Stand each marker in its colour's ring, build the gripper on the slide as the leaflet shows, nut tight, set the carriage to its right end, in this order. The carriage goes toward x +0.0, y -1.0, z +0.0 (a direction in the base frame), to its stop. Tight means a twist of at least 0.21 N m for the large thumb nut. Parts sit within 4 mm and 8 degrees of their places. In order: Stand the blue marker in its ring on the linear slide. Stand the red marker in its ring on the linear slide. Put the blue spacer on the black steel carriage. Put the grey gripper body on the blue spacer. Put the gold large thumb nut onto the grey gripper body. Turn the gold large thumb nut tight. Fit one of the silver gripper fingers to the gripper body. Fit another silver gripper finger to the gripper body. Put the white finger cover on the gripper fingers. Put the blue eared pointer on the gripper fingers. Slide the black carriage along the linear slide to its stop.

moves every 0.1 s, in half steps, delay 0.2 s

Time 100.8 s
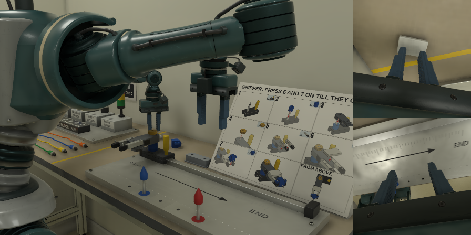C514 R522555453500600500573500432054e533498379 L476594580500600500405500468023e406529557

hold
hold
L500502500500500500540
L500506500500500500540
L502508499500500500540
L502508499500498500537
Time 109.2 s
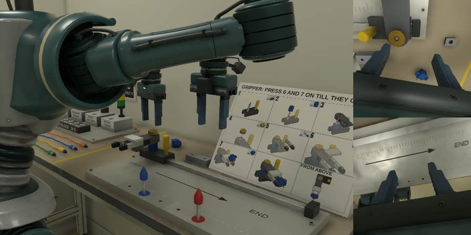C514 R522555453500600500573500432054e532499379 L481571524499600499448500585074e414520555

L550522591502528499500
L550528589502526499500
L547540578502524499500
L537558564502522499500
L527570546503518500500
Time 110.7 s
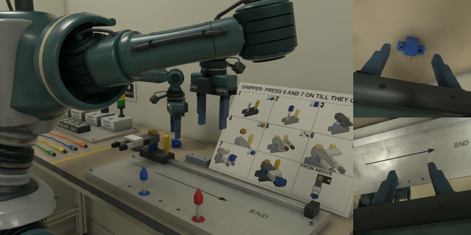C514 R522555453500600500573500432054e532499379 L498592554500600500479500598074e424529547

L502540499
L500524500
L500508500
hold
hold
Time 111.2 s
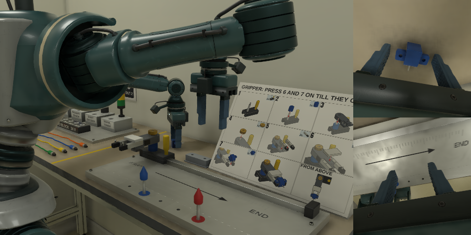C514 R522555453500600500573500432054e533498379 L499600553500600500478500598074e426532545

L498500501500500500460
L500500500500500500460
L500500500500500500460
L500500500500500500460
L500500500500500500460
L500500500500500500490
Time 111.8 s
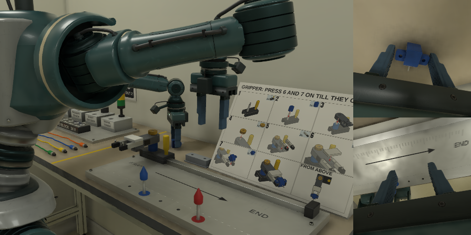C514 R522555453500600500573500432054e532498379 L499600553500600500478500598054e425532545

L500496500500500500490
L500482500500504500490
L499460498500510500500
L496434493500526500500
L491416484500542500500
L481412469500556503500
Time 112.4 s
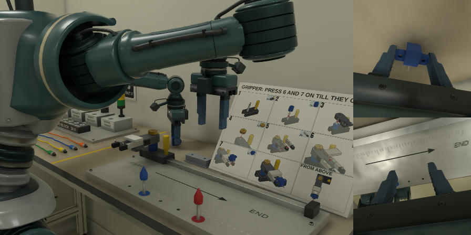C514 R523555453500600500573500432054e532498379 L498595553500600500483500599054e424528547

L471416454500566503500e471456525
L463432442498572501500e468462525
L459448435498572501500e472474519
L458464430498572501500e473486515
L457474429498574501500e481488511
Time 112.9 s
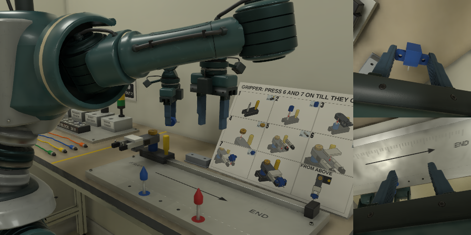C514 R522555453500600500573500432054e532498379 L491574542500600500538500592054e417519553

L455482430500574503500e484492509
L457482432501572502500e485492507
L458480430498572501500e491488505
L458480430498572501500
L457482432498574501500
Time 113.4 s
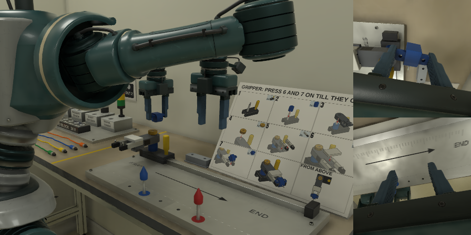C514 R523555453500600500573500432054e533498379 L480567524500600501587499549054e412516556

L457480429498574501500
L454482426498572501500
L454482423500572500500
L450488421500570500500
L450500419498568501500
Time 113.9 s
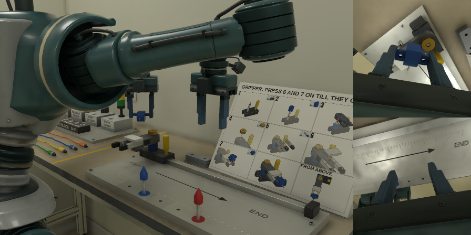C514 R522555453500600500573500432054e532499379 L468562506500600500599500484054e413514555

L454524426498560501500
L464544441500550500500
L478550466500536500500
L490544485500522500500
L497526497500510500500
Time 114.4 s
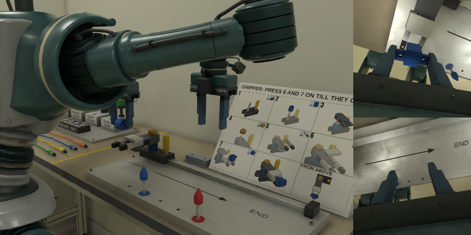C514 R522555453500600500573500432054e532499379 L457567488501600500576500435054e419518552

hold
hold
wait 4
L501498502
hold
hold
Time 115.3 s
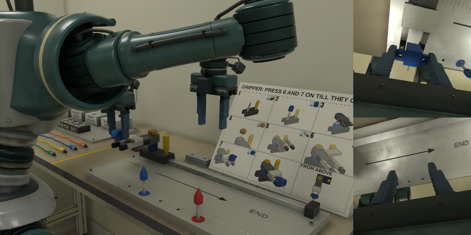C514 R522555453500600500573500432054e532499379 L456572487500600500572500430054e419520552

hold
L499512498
L499522498
L499524498
L500522500
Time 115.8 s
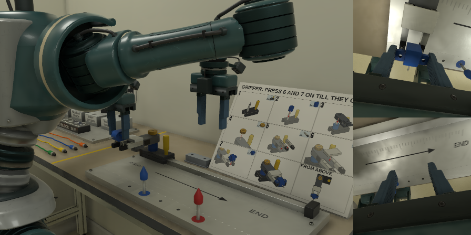C514 R522555453500600500573500432054e532499379 L456574487500600500572500431054e419521552

L500524500
L500526500
L498526501
L500526500
L500522500
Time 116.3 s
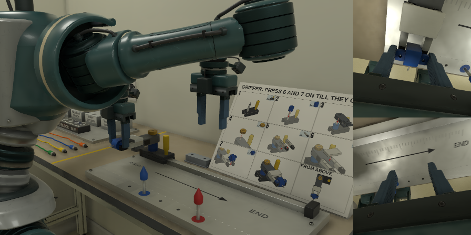C514 R522555453500600500573500432054e532499379 L456580487501600500572500431054e419525551

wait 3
L498514501
L500508500
L500502500e502496499
L500496500e500490503
hold
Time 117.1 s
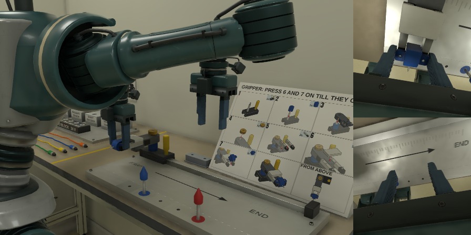C514 R522555453500600500573500432054e532499379 L457580487501600500572500431054e419525551

hold
hold
hold
L500496500498500501515
hold
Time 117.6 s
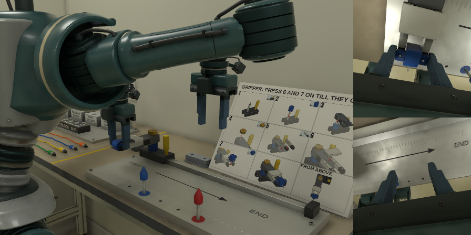C514 R523555453500600500573500432054e532499379 L457580487501600500572500431054e419524551

hold
hold
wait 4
L499502498
hold
hold
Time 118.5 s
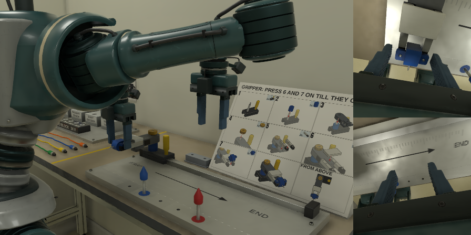C514 R522555453500600500573500432054e532499379 L457580487500600500572500431069e419524552

hold
R491504514500500500483 L500482500
R479508531 L498464501
R467512553 L493456514
R457514566 L485460532
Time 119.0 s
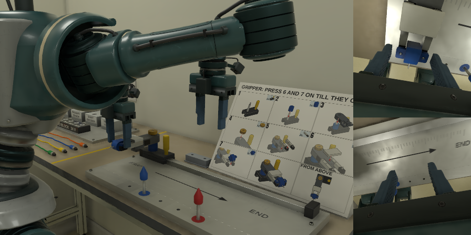C514 R520556457500600500573500432041e534498383 L456575487500600500572500431069e419522552

R449518576500502500500 L473462555
R446520581e505480604 L464464574
R446520584e498482608 L457466585
R446518584 L455470589501500502500
R446518581 L455472589
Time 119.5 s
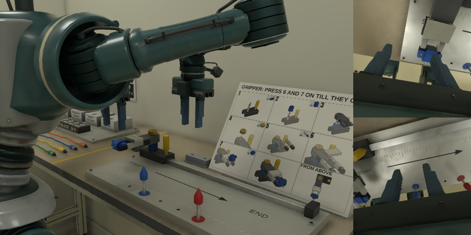C514 R508561476500600500572500431037e536493408 L449566502501600499572499431069e402516560

R448520580 L455472589
R449524576500502500500 L457472591
R456526568 L457474591
R468526549 L455474589
R482526529503500500500 L455474589
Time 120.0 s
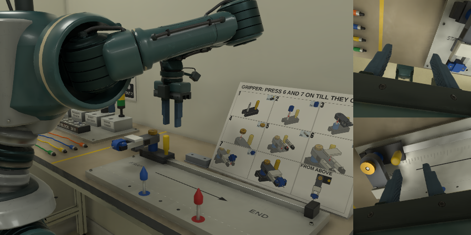C514 R494567498500600499572499430037e531495434 L436558527500600499572499430069e373513563

R492516512 L459478584
L462486578e439488482
L470498560501500502500e457494487
L480508538
L492508518
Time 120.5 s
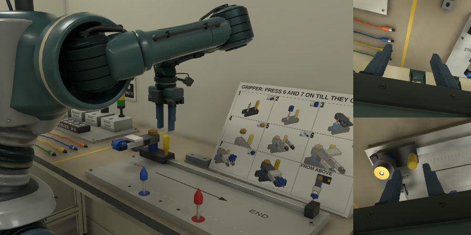C514 R492570500500600500572500430037e529496438 L427554546500600499572499430069e355511559

hold
L500500500
hold
R500502500
R500512500
R500524500
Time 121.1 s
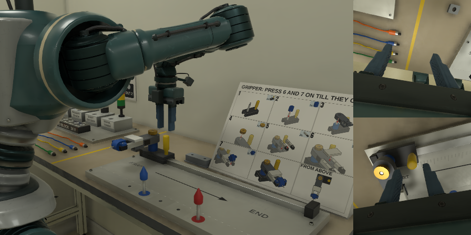C514 R492570500500600500572500430037e529496438 L426555548500600500572500430069e353512559

R500534500
R500538500
R500534500
R500526500
R500516500
